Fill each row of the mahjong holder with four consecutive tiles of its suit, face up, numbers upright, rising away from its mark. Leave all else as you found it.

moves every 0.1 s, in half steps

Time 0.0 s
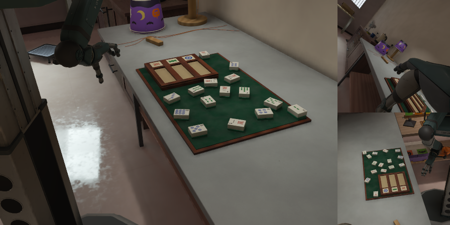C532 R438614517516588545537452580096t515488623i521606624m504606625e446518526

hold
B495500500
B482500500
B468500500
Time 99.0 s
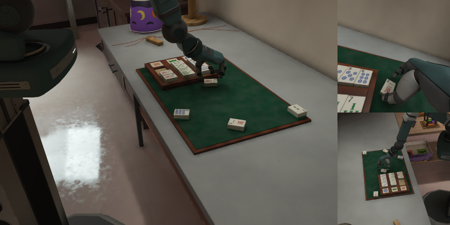C532 R526624508501594533600500495034t515513624i515580625m507544574e463495475

hold
R500510500
R500522500
R500524500
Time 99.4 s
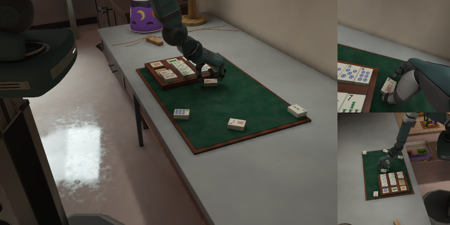C532 R526626508501595533600500495034t515513624i515580625m507544574e464497476

R500522500t500506500i500495501
R499514499
R499506499t500506500i500495500
Rt500504500i500494500
R500502500t500501500i500497500
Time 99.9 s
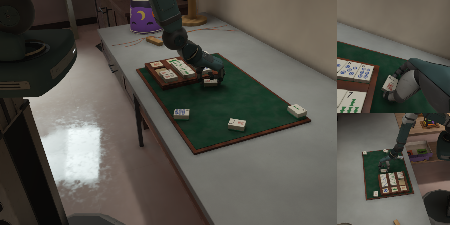C532 R526629508501595533600500495027t515518625i515575626m507544574e466499476

Rt500505499i500493499m500500499
R500498500t501509498i501490498m500500497
R500486500t501510498i501489498
R494470503500498500500t500512498i501489498m500500497
R475452512500494497500m500500497
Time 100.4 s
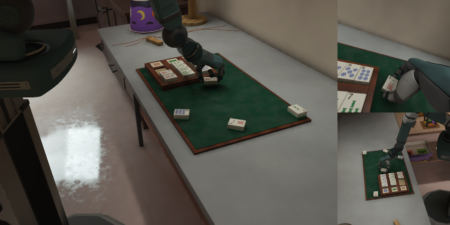C532 R526626508501595533600500496026t515518624i515574625m507544571e464497476

R454444527500488494500m500500497
R423452544499480493500m500500497
R400468560500474492500
R384484569502470490500m500500497
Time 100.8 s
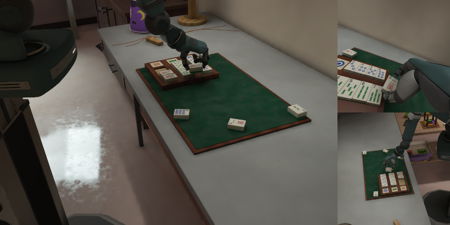C532 R511616516502595532599495509026t515519624i515574625m507544567e454487479

R383496571500468489500
R393504564502470490500m500500497
R407508556502474493500
R436512540502482496500
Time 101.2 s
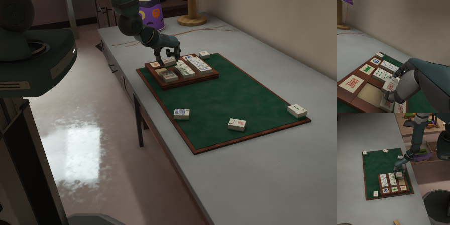C532 R491616527502594533595488528026t515519624i515574625m507544564e447486487

R465512524501490499500m500501499
R485508511500496500500
R496504504500498500500
hold
